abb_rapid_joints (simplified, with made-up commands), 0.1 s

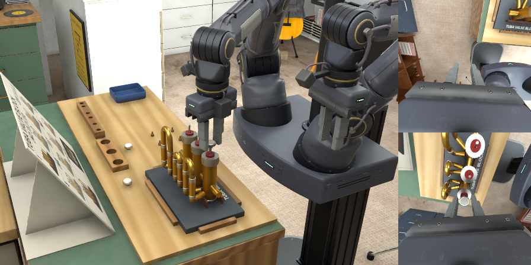R joints -68 59 -41 62 19 81 109, 421 171 1048, 0 0 -100, -96 -28 0, 31. L joints -27 -20 -31 106 -30 91 -3, 267 378 1124, -1 0 -100, 0 -100 0, 29. Torso joints 512. Base. Camera 856 996 1583, -39 -79 -48, -90 44 1
T_ROB_R: MoveAbsJ [-68.4,59.0,-40.6,62.2,18.8,81.1,108.5], v10, fine, tool0;
T_ROB_R: g_MoveTo 30.6;
T_ROB_L: MoveAbsJ [-27.4,-20.5,-30.8,105.8,-30.4,91.3,-2.7], v10, fine, tool0;
T_ROB_L: g_MoveTo 29.1;
Set_torso [512.4];
Set_base [0.0,0.0,0.0];

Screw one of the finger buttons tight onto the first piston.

T_ROB_R: MoveAbsJ [-65.9,57.5,-34.9,61.9,14.1,80.6,87.2], v300, fine, tool0;
